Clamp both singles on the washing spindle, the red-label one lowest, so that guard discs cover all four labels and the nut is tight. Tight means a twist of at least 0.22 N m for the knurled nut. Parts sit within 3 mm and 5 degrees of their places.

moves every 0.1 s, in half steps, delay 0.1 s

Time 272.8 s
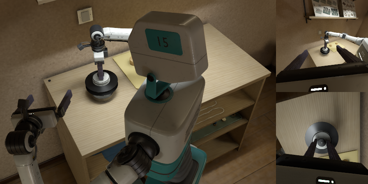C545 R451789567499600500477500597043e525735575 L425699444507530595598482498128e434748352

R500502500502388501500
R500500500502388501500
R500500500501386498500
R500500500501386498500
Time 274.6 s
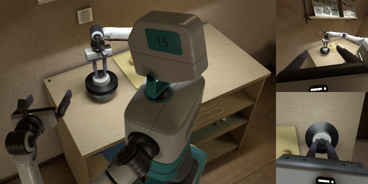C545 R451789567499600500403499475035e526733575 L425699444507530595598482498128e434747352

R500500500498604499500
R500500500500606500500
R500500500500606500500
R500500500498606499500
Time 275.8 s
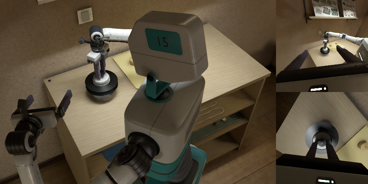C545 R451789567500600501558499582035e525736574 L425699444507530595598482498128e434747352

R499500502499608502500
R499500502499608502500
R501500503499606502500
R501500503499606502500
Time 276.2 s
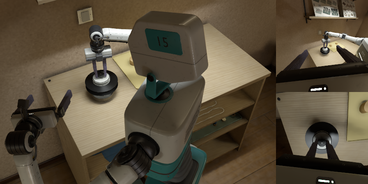C545 R451789567501600500599499513035e524737574 L425699444507530595598482498128e434747352

R501500503499606502500
R501500503499606502500
R501500503499608502500
R501500503502600501514
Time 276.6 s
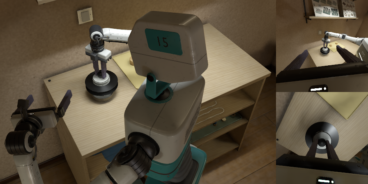C545 R451789567500600499578500437035e524738574 L425699444507530595598482498128e434747352

R501500503502560501508
R502500501500520500500
hold
R500500500500492500500
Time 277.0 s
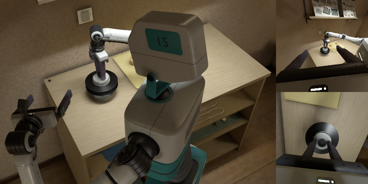C545 R452789567500600500548500413049e524739574 L425699444507530595598482498128e434747352

R500500500502452501500
R500500500502408501500
R500498500500390500500
R500500500500388500500
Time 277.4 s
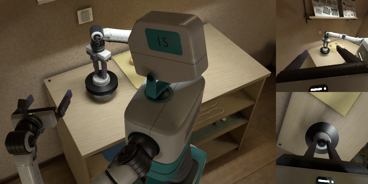C545 R452789567500600500583500444043e525739574 L425699444507530595598482498128e434747352

R500502500502388501500
R500500500502388501500
R500498500500388500500
R500500500500388500500
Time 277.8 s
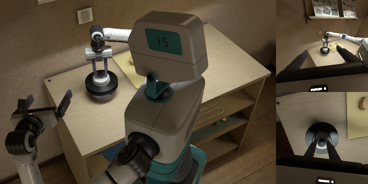C545 R452789567500600500596500527043e525737574 L425699444507530595598482498128e434747352

R500500500502388501500
R500500500502386501500
R500500500500386500500
R500500500500388500500
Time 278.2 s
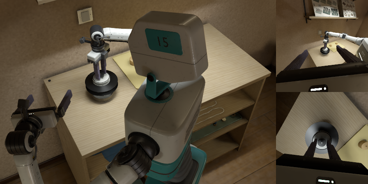C545 R452789567500600500541500591043e525736574 L425699444507530595598482498128e434747352

R500500500502388501500
R500500500502388501500
R500500500501388498500
R500500500501388498500
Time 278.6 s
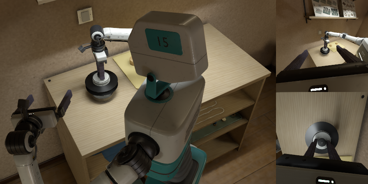C545 R452789567499600500458499591043e526735575 L425699444507530595598482498128e434747352

R498500499500388500500
R500500500500388500500
R500500500500388500500
R500500500502386501500
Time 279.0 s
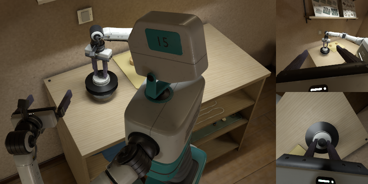C545 R452789567500600500404500526043e525734575 L425699444507530595598482498128e434747352

R500500500502388501500
R500500500500396500481
R499500502501438498500
hold
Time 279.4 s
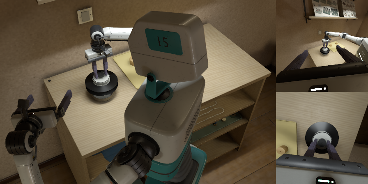C545 R451789567499600500413499450043e526733575 L425699444507530595598482498128e434747352

R500500500500500500500
hold
hold
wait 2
R502500501500528500500
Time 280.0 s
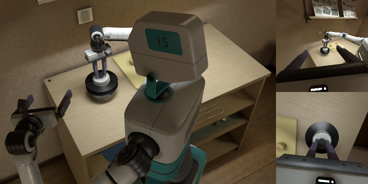C545 R451789567500600500415500448035e525733575 L425699444507530595598482498128e434747352

R502500501500558500500e504492502
R502500501500582500500
R500500500498598499500
R500500500497606501500
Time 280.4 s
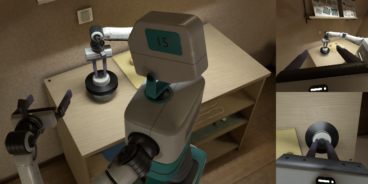C545 R451789567500600500401500485035e526732575 L425699444507530595598482498128e434748352

R500500500499606502500
R500500500500606500500
R500500500500606500500
R500500500499606502500
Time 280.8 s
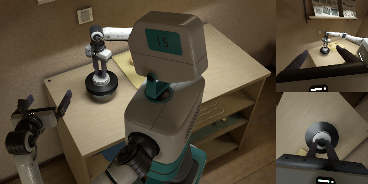C545 R451789567500600500421500561035e525734575 L425699444507530595598482498128e434747352

R500500500499606502500
R500500500499606502500
R500500500497606501500
R499500502497606501500
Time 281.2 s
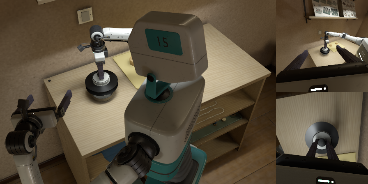C545 R452789567500600501490499600035e525735575 L425699444507530595598482498128e434747352

R499500502497606501500
R499500502497606501500
R499500502497606501500
R499500502499606502500
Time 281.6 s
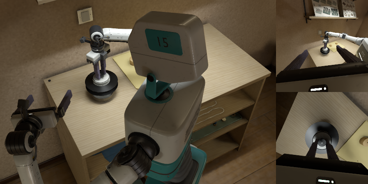C545 R452789567500600500566500575035e525736574 L425699444507530595598482498128e434747352

R499500502499608502500
R501500503499608502500
R501500503499606502500
R501500503499606502500
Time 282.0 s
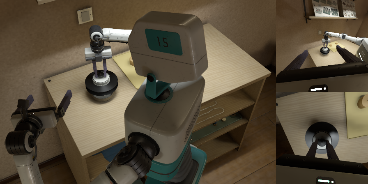C545 R451789567500600500600500503035e524737574 L425699444507530595598482498128e434747352

R501500503499606502500
R501500503499606502500
R501500503500598500514
R501500503500562500508
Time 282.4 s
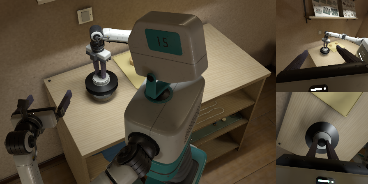C545 R451789567500600500571500430035e524739574 L425699444507530595598482498128e434747352

hold
hold
hold
R501500498
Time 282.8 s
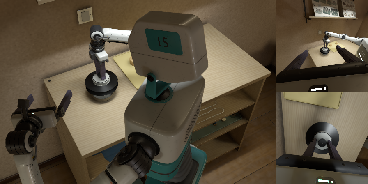C545 R451789567499600500549500413043e525740574 L425699444507530595598482498128e434747352

R501500498500492500500
R500500500500452500500
R500500500502410501500
R500500500502392501500
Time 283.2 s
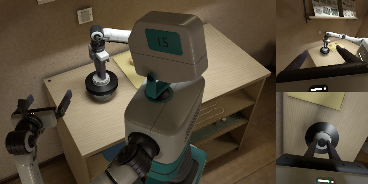C545 R451789567500600500563500422043e525739574 L425699444507530595598482498128e434748352

R500500500500388500500
R499500502501386498500
R500500500502386501500
R500500500502388501500
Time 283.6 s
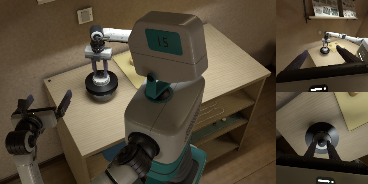C545 R451790567500600500600500496043e525738574 L425699444507530595598482498128e434748352

R502500501502388501500
R500500500500388500500
R498500499500388500500
R498500499500388500500
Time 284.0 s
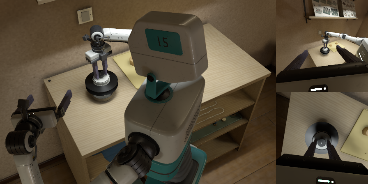C545 R452790567500600500568500573043e525737574 L425699444507530595598482498128e434748352

R500500500502388501500
R500500500502388501500
R500498500500388500500e499486502
R500500500500388500500
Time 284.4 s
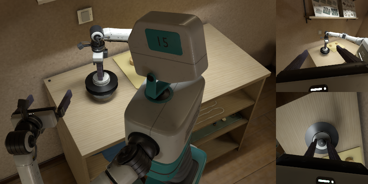C545 R451790567499600500488500599043e525736575 L425699444507530595598482498128e434748352

R500500500500388500500
R500500500502386501500
R500500500502386501500
R500500500501388498500
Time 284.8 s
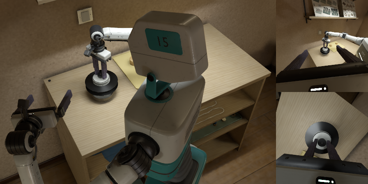C545 R451790567499600500417499555043e526734575 L425699444507530595598482498128e434747352

R500500500501388498500
R500500500500388500500
R502500501500396500481
R502500501500438500500
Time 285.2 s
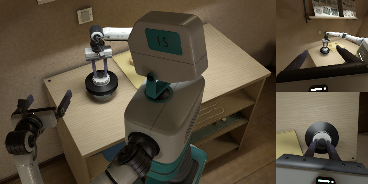C545 R451790567500600500404500472043e526733575 L425699444507530595598482498128e434747352

hold
hold
hold
hold
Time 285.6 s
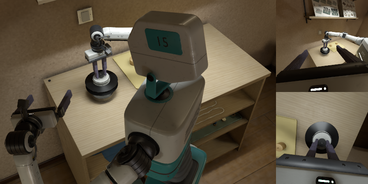C545 R451790567499600499415499447035e526733575 L425699444507530595598482498128e434747352

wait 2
R502500501501530498500
R502500501501560498500
R502500501500582500500
R502500501500598500500
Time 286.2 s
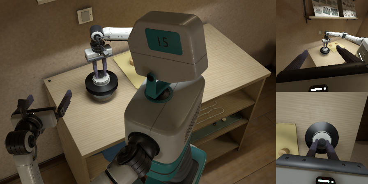C545 R451790567499600500405499468035e526733575 L425699444507530595598482498128e434747352

R502500501500604500500
R500500500498606499500
R500500500498608499500
R500500500498606499500
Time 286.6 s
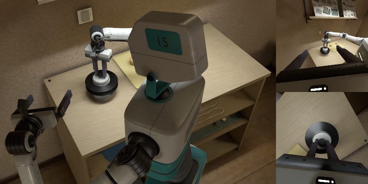C545 R451790567499600500410499544035e526734575 L425699444507530595598482498128e434747352

R500500500498606499500
R500500500497606501500
R500500500497606501500
R500500500497606501500e502498501
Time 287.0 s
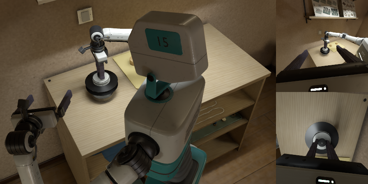C545 R451790567500600501470499595035e525735575 L425699444507530595598482498128e434747352

R500500500497608501500
R500500500497608501500
R500500500497606501500
R499500502497606501500
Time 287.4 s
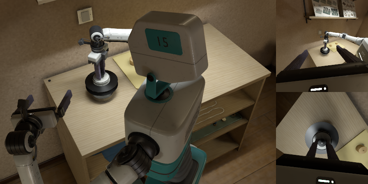C545 R451790567500600501550499587035e525736574 L425699444507530595598482498128e434747352

R499500502496606503500
R499500502498606504500
R501500503499606502500
R501500503499606502500
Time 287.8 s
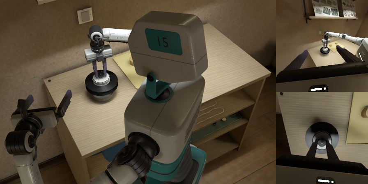C545 R451790567500600500597500523035e524737574 L425699444507530595598482498128e434747352

R501500503499608502500
R501500503501608503500
R501500503502606501500
R501500503500598500515
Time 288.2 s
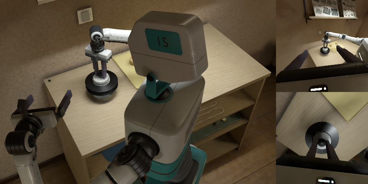C545 R451790567500600500583500444035e525739574 L425699444507530595598482498128e434747352

R501500503500560500509
R502500501502520501500
hold
R500500500500500500500
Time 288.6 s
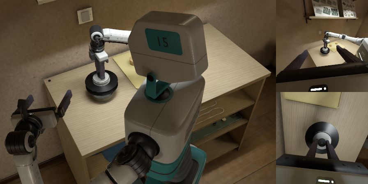C545 R451790567500600500548500413043e525740574 L425699444507530595598482498128e434747352

hold
R500500500500492500500
R500500500500452500500
R500500500500408500500
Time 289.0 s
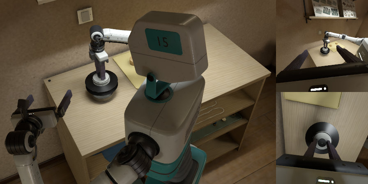C545 R451790567500600500550500414044e525740574 L425699444507530595598482498128e434747352

R500500500502390501500
R500500500502388501500
R500500500500388500500
R500500500500388500500
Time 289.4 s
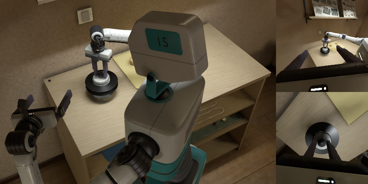C545 R451790567499600500596501473044e525738574 L425699444507530595598482498128e434747352

R500500500502388501500
R500500500502388501500
R500498500500388500500
R500498500500388500500
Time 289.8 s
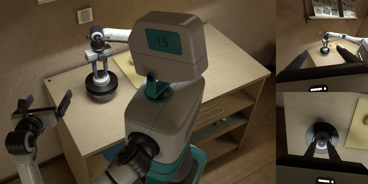C545 R452790567500600500583500556044e525737574 L425699444507530595598482498128e434747352

R500500500502388501500
R500502500502388501500
R500500500500388500500
R500500500500388500500
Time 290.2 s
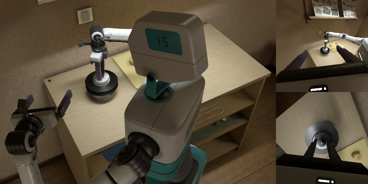C545 R452790567499600500511500599044e525736575 L425699444507530595598482498128e434747352

R500500500502388501500
R500500500502388501500
R500500500501388498500
R500500500501388498500e497488501
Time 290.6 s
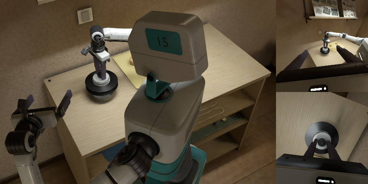C545 R452790567499600500432499573044e526735575 L425699444507530595598482498128e434747352

R498500499500388500500
R500498500500388500500
R502500501500388500500
R500500500500396500480
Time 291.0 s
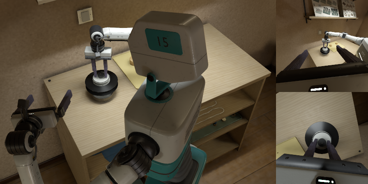C545 R451790567500600500400500495044e526733575 L425699444507530595598482498128e434747352

R500500500502438501500
hold
R500500500500500500500
hold
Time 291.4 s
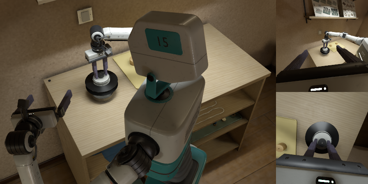C545 R451790567499600500414500449040e526733575 L425699444507530595598482498128e434747352

hold
hold
hold
R502500501500528500500
R502500501498558499500
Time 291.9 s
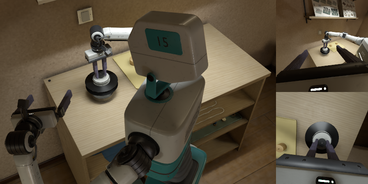C545 R451790567499600500412499452035e526733575 L425699444507530595598482498128e434747352

R502500501498582499500
R502500501498598499500
R500500500498604499500
R500500500498606499500
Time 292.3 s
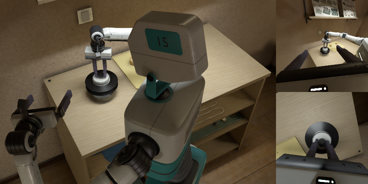C545 R451790567499600500401499516035e526733575 L425699444507530595598482498128e434747352

R502500501498606499500
R502500501498606499500
R500500500498606499500
R500500500497606501500
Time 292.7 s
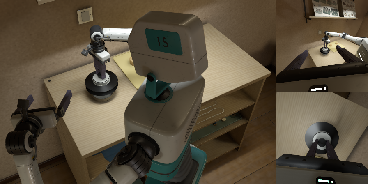C545 R451790567500600501444499583035e525735575 L425699444507530595598482498128e434747352

R500500500497606501500
R500500500497606501500
R500500500497606501500e502498501
R500500500497606501500
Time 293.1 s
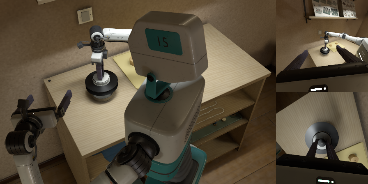C545 R451790567500600501522499598035e525736574 L425699444507530595598482498128e434747352

R500500500497604501500
R500500500497604501500
R500500500497606501500
R499500502499606502500
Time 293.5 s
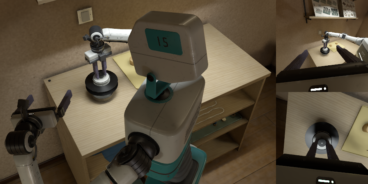C545 R451790567501600501586499552035e525736574 L425699444507530595598482498128e434747352

R501500503499606502500
R501500503499606502500
R501500503499606502500
R501500503501606503500
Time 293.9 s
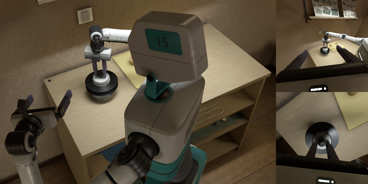C545 R451790567501600500596499473035e524738574 L425699444507530595598482498128e434747352

R501500503501606503500
R501500503501598503514
R502500501502560501509
R502500501502520501500
